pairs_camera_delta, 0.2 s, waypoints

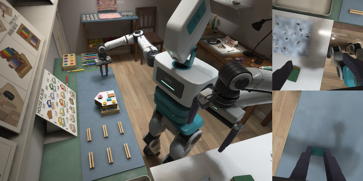R -276 -135 1469, -3 75 66, -88 30 -38, 31. L 250 157 607, -3 76 65, -57 -55 61, 128. Base. Camera 912, 3 -76 -65

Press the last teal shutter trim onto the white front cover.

R: position x=-9 y=+20 z=-44 rotation rx=-0.2 ry=+1.4 rz=+0.6 grip=-31 | L: position x=+0 y=+0 z=+0 | base forward=+0 left=+0 turn_left=+0.0
